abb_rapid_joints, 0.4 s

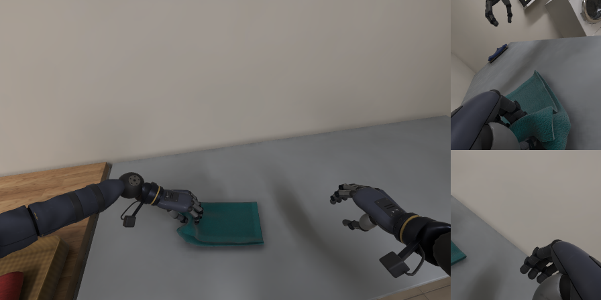R joints 93 97 -118 139 9 -27 71, 437 -292 1013, 42 14 -90, 85 28 44, 39, tips 15 20 124, 21 74 125, 4 74 125, -12 75 122, -28 77 109. L joints 59 44 -83 82 125 -47 -80, 506 112 854, 0 -28 -96, 0 96 -28, 10, tips 16 -39 122, 20 -64 125, 4 -64 125, -13 -61 123, -27 -61 109. Torso joints 743. Base. Head 0 40. Camera 135 0 1465, 77 0 -64, 0 -100 0
T_ROB_R: MoveAbsJ [93.0,97.4,-118.1,138.8,9.0,-26.6,71.1], vmax, fine, tool0;
T_ROB_R: g_MoveTo 39.5;
T_ROB_R: Set_thumb [14.8,19.7,124.3];
T_ROB_R: Set_index [21.2,74.2,125.2];
T_ROB_R: Set_middle [3.9,74.3,125.2];
T_ROB_R: Set_ring [-12.4,74.7,121.8];
T_ROB_R: Set_little [-27.7,76.5,109.5];
T_ROB_L: MoveAbsJ [58.5,44.1,-83.2,82.3,125.1,-47.5,-80.4], vmax, fine, tool0;
T_ROB_L: g_MoveTo 9.7;
T_ROB_L: Set_thumb [16.2,-39.4,121.8];
T_ROB_L: Set_index [20.3,-64.1,125.2];
T_ROB_L: Set_middle [3.9,-64.1,124.9];
T_ROB_L: Set_ring [-12.8,-60.7,122.7];
T_ROB_L: Set_little [-27.5,-61.2,109.3];
Set_torso [743.4];
Set_base [0.0,0.0,0.0];
Set_head [0.0,39.9];

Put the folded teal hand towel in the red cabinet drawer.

T_ROB_R: MoveAbsJ [93.0,97.4,-118.0,138.8,9.1,-26.7,71.1], vmax, fine, tool0;
T_ROB_R: Set_thumb [14.9,19.5,124.3];
T_ROB_R: Set_index [21.2,74.2,125.1];
T_ROB_R: Set_middle [4.0,74.3,125.1];
T_ROB_R: Set_ring [-12.4,74.8,121.7];
T_ROB_R: Set_little [-27.7,76.7,109.4];
T_ROB_L: MoveAbsJ [60.9,45.0,-84.8,84.0,126.0,-47.1,-79.1], vmax, fine, tool0;
T_ROB_L: g_MoveTo 0.0;
T_ROB_L: Set_thumb [17.4,-52.2,116.8];
T_ROB_L: Set_index [20.0,-52.1,121.3];
T_ROB_L: Set_middle [4.2,-59.4,123.4];
T_ROB_L: Set_ring [-12.6,-58.6,122.0];
T_ROB_L: Set_little [-27.3,-61.8,109.3];
Set_base [-0.1,0.0,0.0];
